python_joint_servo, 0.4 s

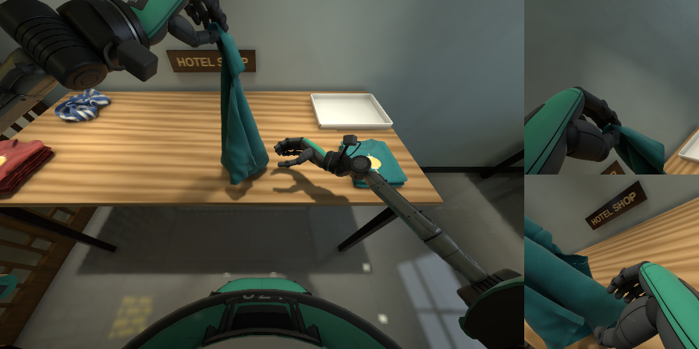R joints 17 40 -28 101 102 -32 14, 492 -57 921, -9 95 -30, 99 10 2, 50, tips 15 14 125, 21 79 125, 4 79 125, -13 79 121, -27 83 110. L joints 55 61 -36 132 37 -34 45, 510 82 1223, 66 -47 -58, -48 34 -81, 0, tips 17 -46 121, 23 -60 125, 5 -56 124, -13 -53 122, -27 -55 109. Torso joints 277. Base. Head 0 48. Camera 117 0 1323, 60 0 -80, 0 -100 0
right.servo_j([0.293, 0.695, -0.489, 1.769, 1.782, -0.561, 0.244])
right.gripper.move(0.050)
right.move_thumb(0.015, 0.014, 0.125)
right.move_index(0.021, 0.079, 0.125)
right.move_middle(0.004, 0.079, 0.125)
right.move_ring(-0.013, 0.079, 0.121)
right.move_little(-0.027, 0.083, 0.110)
left.servo_j([0.965, 1.071, -0.633, 2.300, 0.644, -0.595, 0.782])
left.gripper.move(0.000)
left.move_thumb(0.017, -0.046, 0.121)
left.move_index(0.023, -0.060, 0.125)
left.move_middle(0.005, -0.056, 0.124)
left.move_ring(-0.013, -0.053, 0.122)
left.move_little(-0.027, -0.055, 0.109)
torso.move(0.277)
base.move(0.000, 0.000, 0.000)
head.move(0.001, 0.839)

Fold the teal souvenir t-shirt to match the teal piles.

right.servo_j([0.348, 0.643, -0.554, 1.760, 1.752, -0.612, 0.249])
right.gripper.move(0.041)
right.move_thumb(0.015, 0.019, 0.124)
right.move_index(0.021, 0.076, 0.125)
right.move_middle(0.004, 0.076, 0.125)
right.move_little(-0.027, 0.079, 0.110)
left.servo_j([0.965, 1.071, -0.633, 2.300, 0.645, -0.594, 0.782])
left.move_thumb(0.019, -0.066, 0.110)
left.move_index(0.020, -0.043, 0.119)
left.move_middle(0.005, -0.051, 0.121)
